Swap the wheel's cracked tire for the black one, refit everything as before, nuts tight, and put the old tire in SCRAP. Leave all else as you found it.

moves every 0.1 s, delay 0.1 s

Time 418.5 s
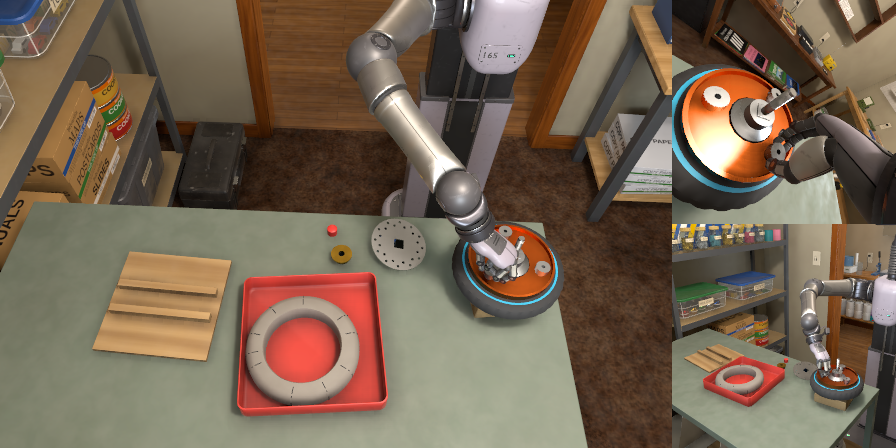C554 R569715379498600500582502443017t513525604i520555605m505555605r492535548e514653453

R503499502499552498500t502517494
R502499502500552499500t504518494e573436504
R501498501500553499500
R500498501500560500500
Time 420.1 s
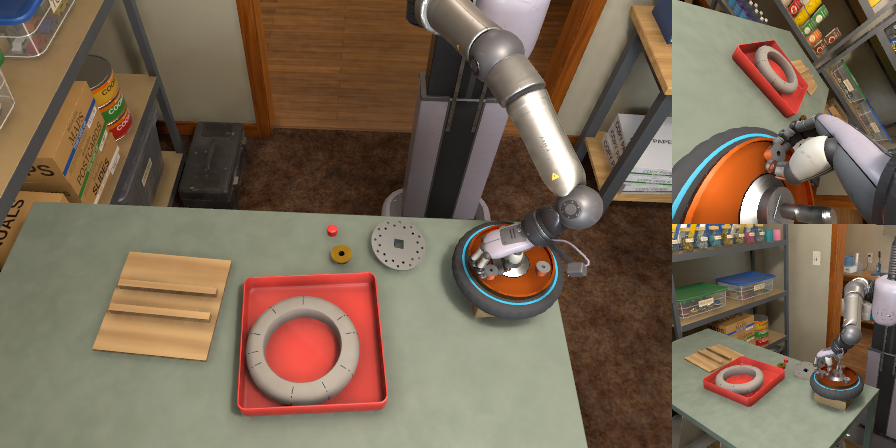C554 R570715379500600500400500502020t511523604i520555605m505555605r491536547e568650447

R501499502500447499500i500503500
R501499503501435499500i500501500
R501499503501428500500t500499500i500501500m500501500r500499503e470450519
R501499504501425500500
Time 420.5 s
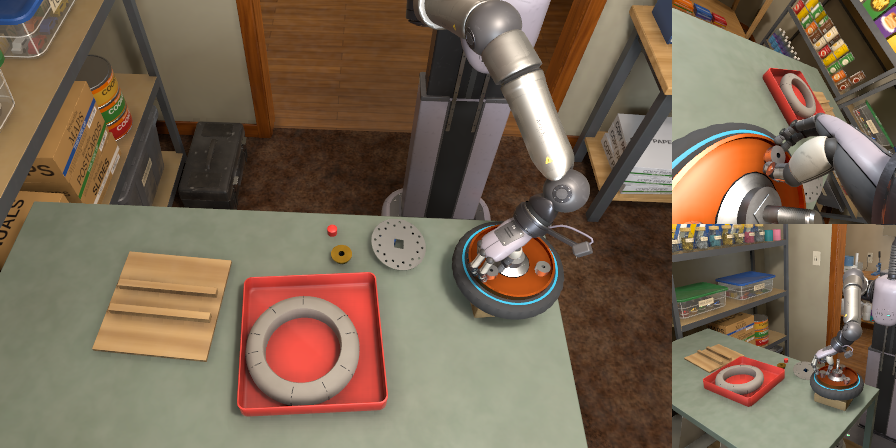C554 R569715378500600500410499457026t512520604i520558605m505558605r491536547e563636451

R502500504501424499500
R502500504501424499500e443484508
R502500504500429499500r500500502e430501502
R502500503500437499500i500501500m500501500r501499503e421518499
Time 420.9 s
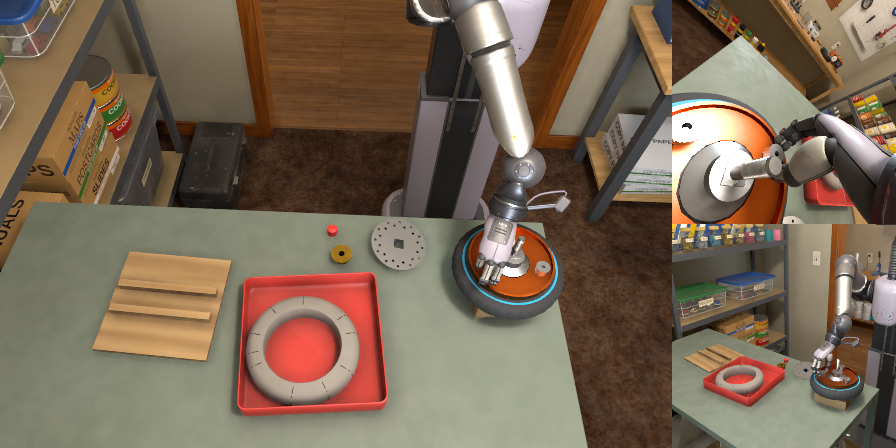C554 R569715379499600501470501404027t512519604i520558605m505559605r491535550e550625455

R501500501499444499500r501499504
R500499500499448499500
R498499499499449500500r500500502
R497498499499448500500
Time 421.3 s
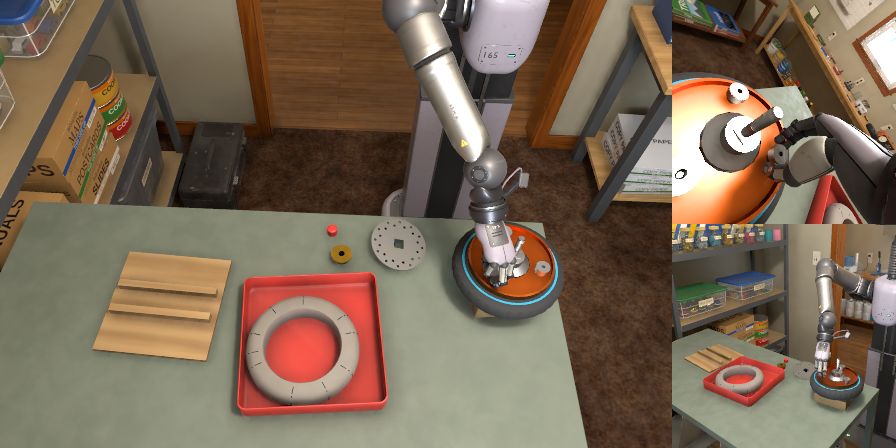C554 R570715380500600501535501406028t512519604i520559605m505560605r492534554e526633454

R497498499499445500500
R498498500499441499500t500505500i500496500m500495500r500500501
R499499500499436499500
R500499501499435498500i500495500m500495500
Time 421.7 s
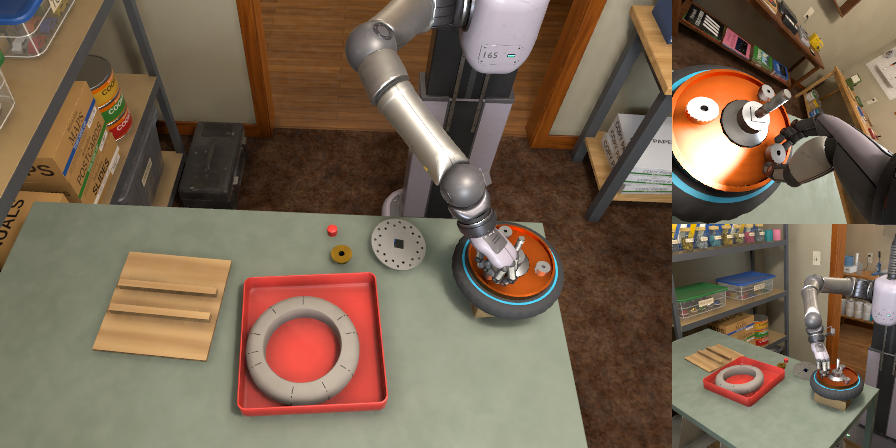C554 R569715379499600501580502440026t512520604i520559605m505559605r492534555e514652453

R502499502499448498500t501500500i500499500m500499500
R502499503499470498500t501505499i499497499m500497499r500500499
R501499503499506500500t501512496i499494498m500495497r500500497e491502503
R500498503500537501500t501513496i499494498m500494497
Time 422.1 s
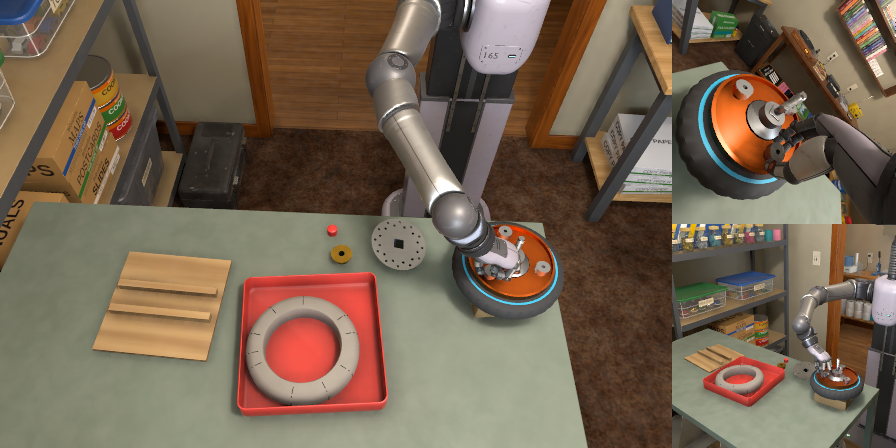C554 R569715379500600500600500494020t513523604i520557605m505555606r492534555e524662447

R500498502500555500500t501514496i499493499m500493498
R501498503499561499500t502515495i499492498m500492497r500500498
R502498503499560499500t503516495i499490498m500491497r500500498
R504498503499557499500t503517494i498490497m500490496r500500498
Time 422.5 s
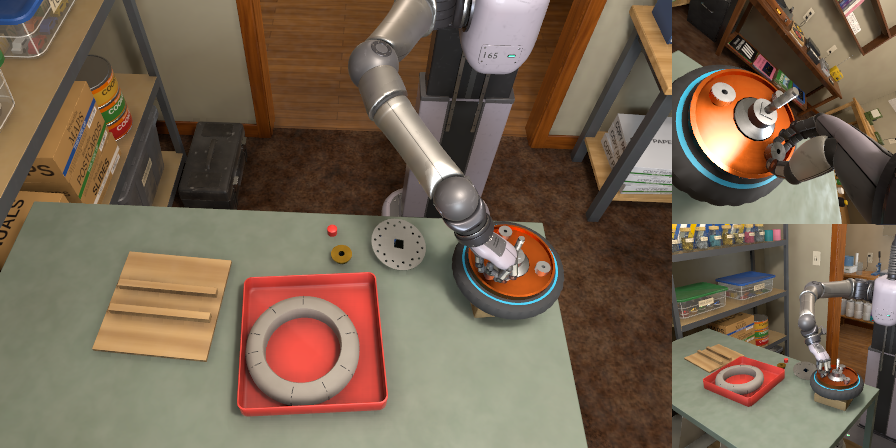C554 R569715379498600501587502451017t512525604i520556605m505555605r492534552e514656452

R504499503499554499500r500500498
R503499503499552499500r500500498
R502498502499551499500
R501498502499555500500t506518494i499492498m500491497r500501498
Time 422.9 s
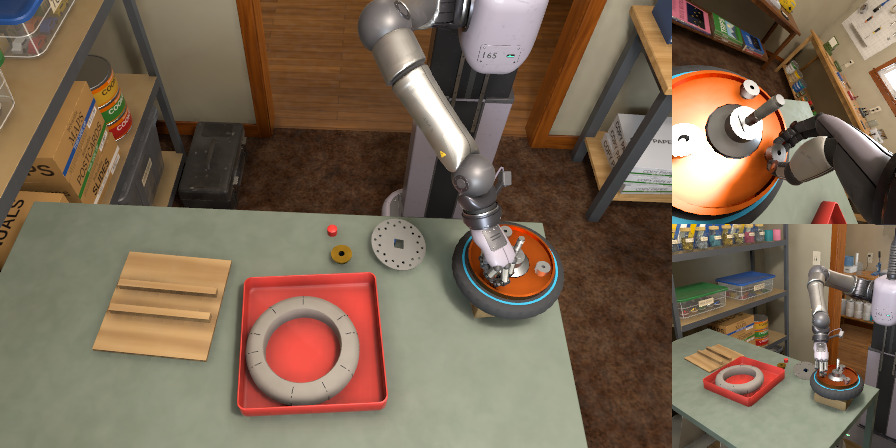C554 R569715379499600501544501410017t509525604i519555605m505554605r492534550e522636454

R500497501499562500500
R500497501498570501500
R501497500498575501500
R501498500498577501500t506518494i499491497m500491496r500501499
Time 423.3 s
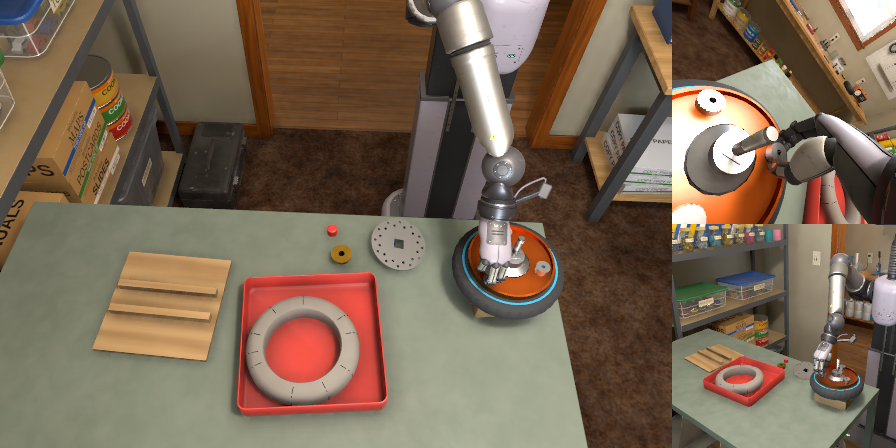C554 R569715379500600502482502402017t511525604i520555605m505554605r492535548e549624456

R502498500499577501500e539536486
R502498500499574501500e523547480
R502498500499569500500
R501498500499564500500t504516495i499493498m500494497
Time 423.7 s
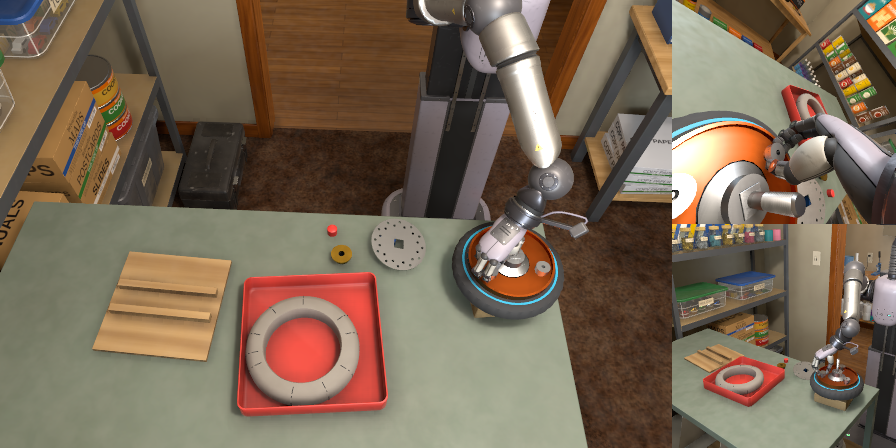C554 R569715379500600500416500446017t512524604i520555605m505553605r492536547e563633452

R501498501500549500500t502507498i499497499m500497499
R501498501500530500500t500499500i500501500m500501500
R501498500500502500500t501498500i500502500m500501500
R500498501499476501500t501497500i500502500m500502500e492470506
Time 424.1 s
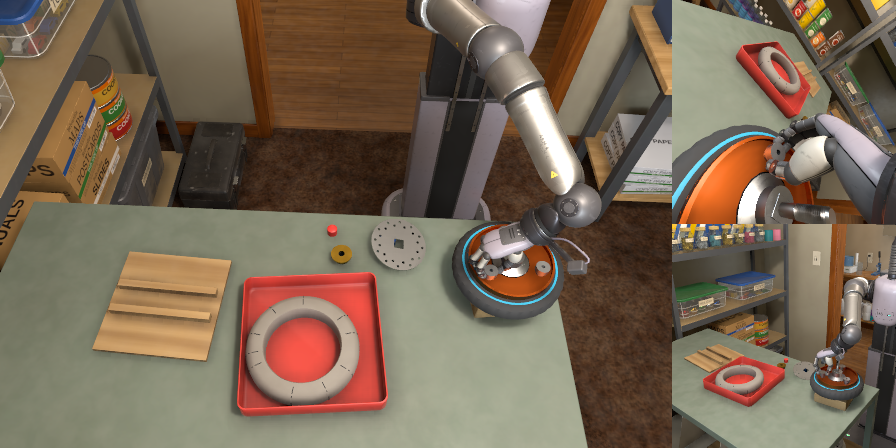C554 R570715379500600500400500501019t511524604i520556605m505555605r492536547e567649447

R500498501500456501500t501497500i500503500m500502500
R500498502500441500500i500501500
R501498503500432500500t500498500m500502500e473446518
R501499503500427500500i500501500r500499503
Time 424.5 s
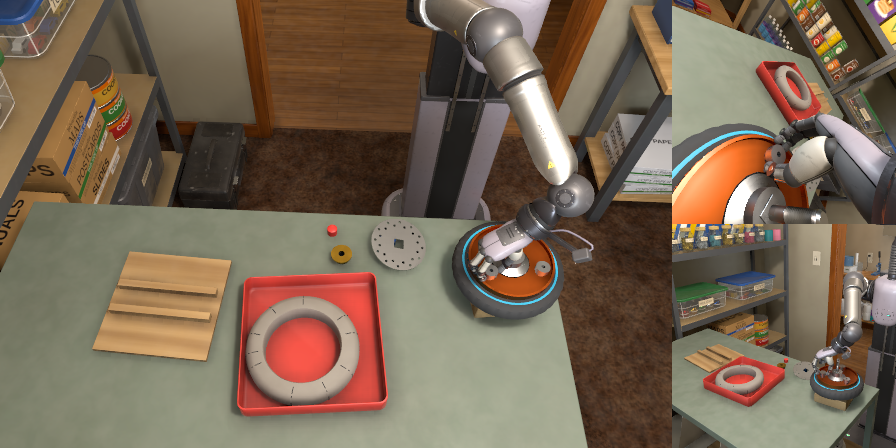C554 R569715379500600500406500467025t512520604i520559605m504558605r492536547e564638450

R502499504500425500500i500501500
R502500504501424499500e451476511
R502500504501425499500e438490506
R502500503501432499500r500499502e425508501
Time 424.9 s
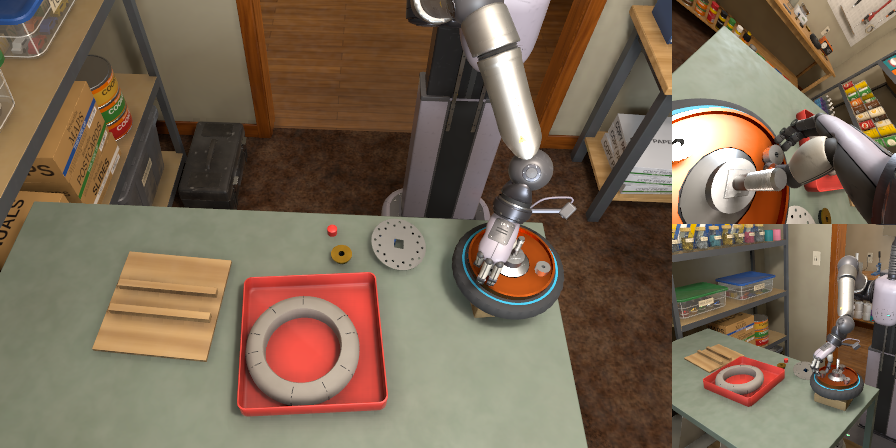C554 R569715379499600500458500409028t512519604i520559605m505559605r492535550e553625455

R501500502500440499500t501500500m501501500r500499504
R501499500499446499500r500499504
R499499499499449499500
R498498499499450500500
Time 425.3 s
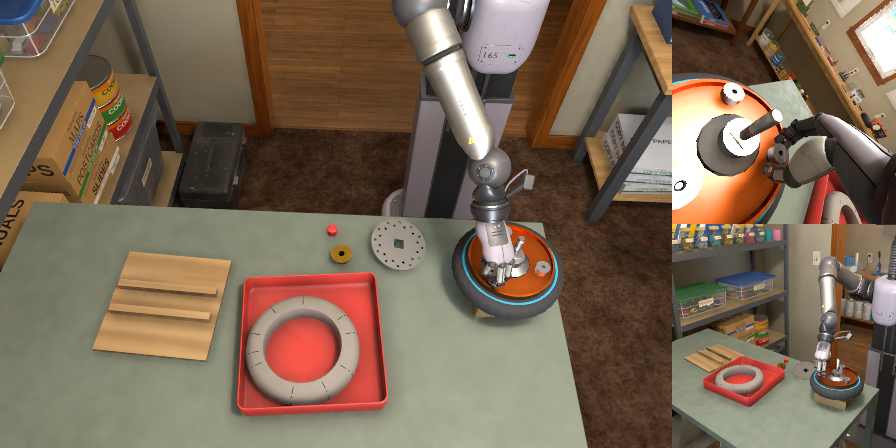C554 R570715380500600502527502404028t512519604i520559605m505560605r492534553e530630455

R496498499499448500500r500500501
R497498500499445500500
R498499500499440499500t500504500i500495500m500495500r500500501
R500499500499435499500
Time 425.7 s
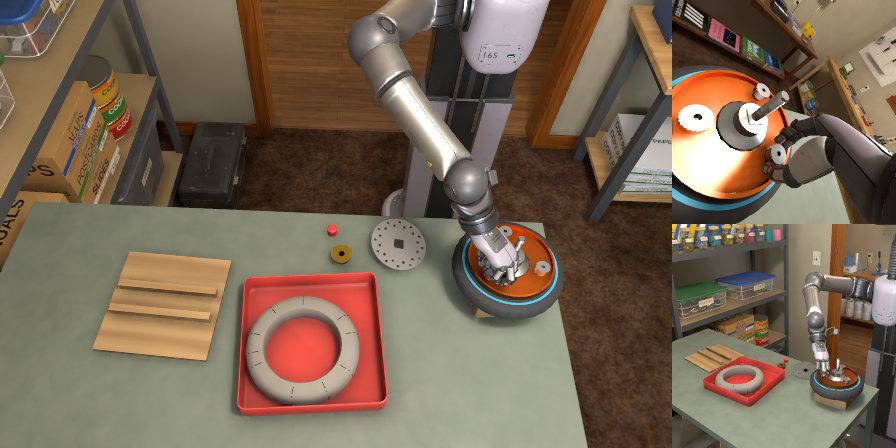C554 R569715379499600502573502432028t513519604i520559605m505560605r492534554e514649453

R501499501499438498500i500495500m500495500
R502499502499454498500t500503501i499500500m500500499
R501499503499472498500t500503501m500501500
R501498503t499500500i500498500m500499500
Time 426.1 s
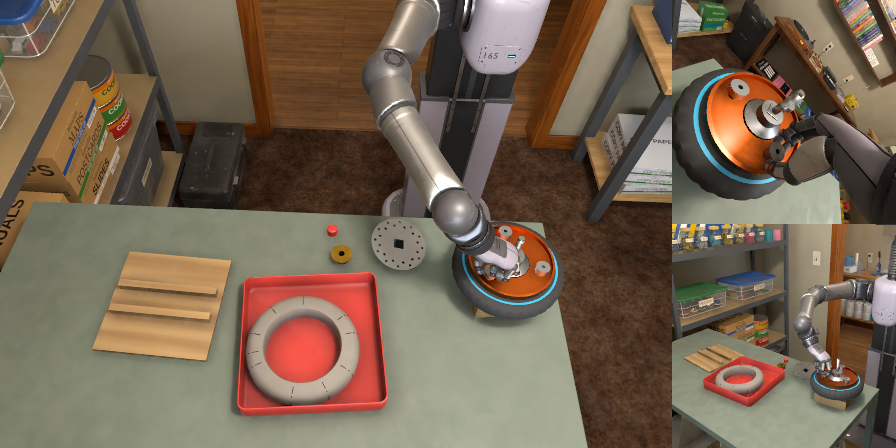C554 R569715379499600501599501489021t513522604i520557606m505555605r492534555e523661448

Rt500507498i500493499m500494499r500500499
Rt501513496i499491498m500490497r500500497
Rt502514496
hold
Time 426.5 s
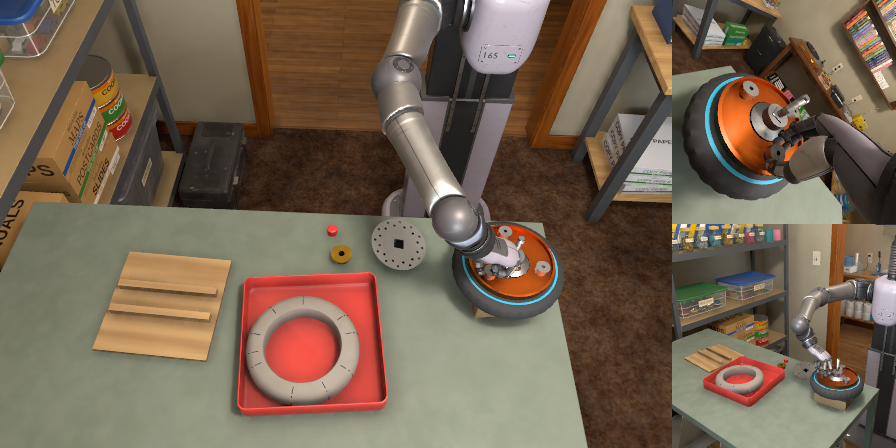C554 R569715379501600500600499501019t513524604i520555606m506555606r492534554e526663447

Rm499492497r500500498
R500499501500508501500i499493498r500500498
R500499501500528501500r500500498e471493511
R500499501500547501500
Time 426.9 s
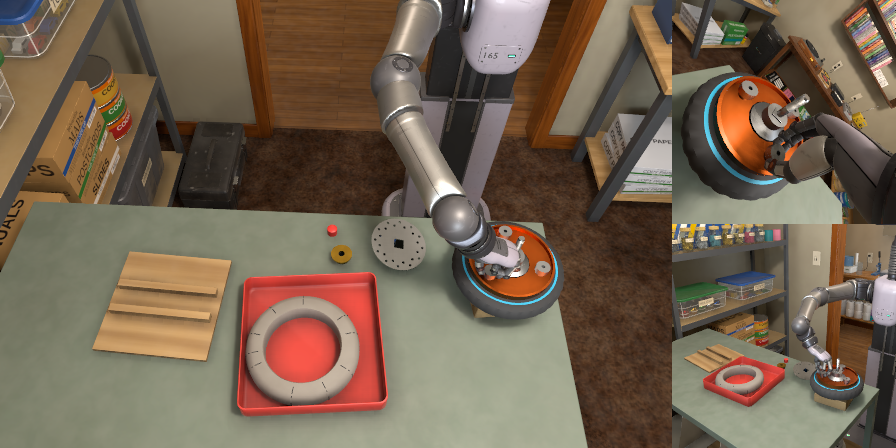C554 R569715379500600500600500497018t513524604i520555605m505555605r492534551e525662447

R500499502499558500500t501514495r500500498
R501498502499561499500t501516494i499491497m500491496
R502499502499558498500t501517494m500490496r500501498
R502499502499555498500
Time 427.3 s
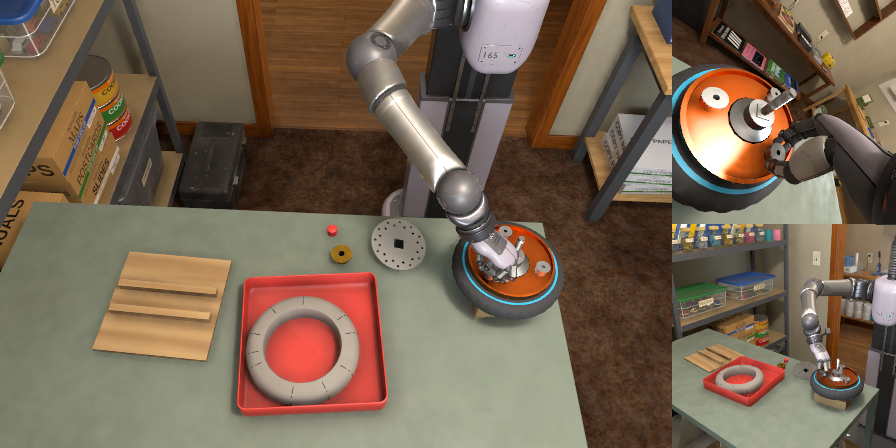C554 R569715379498600500581502441017t513524604i520554605m505554605r492534549e514655452

R502499502499552498500
R502499502500551499500
R501499502500551499500t504518494r500501499
R500498502500557500500
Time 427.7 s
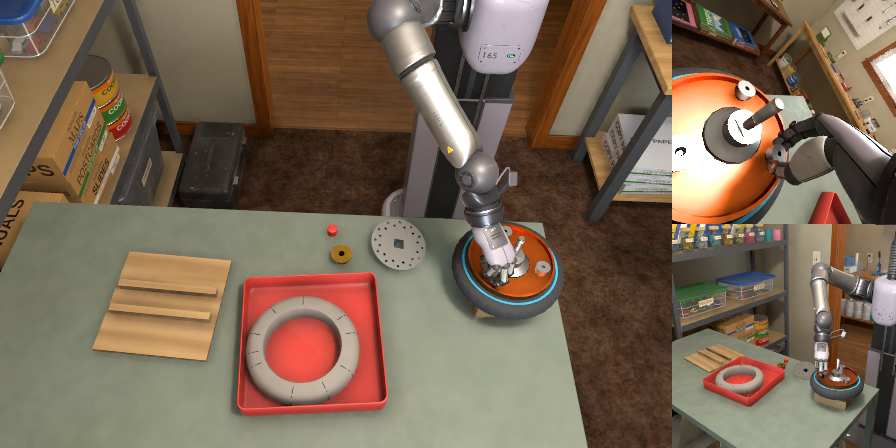C554 R570715379500600501536501407017t510524604i520553605m505555605r492535548e523635454

R499498501499565500500
R500498501499571501500
R500498500498574501500e564510497
R501498501499574501500
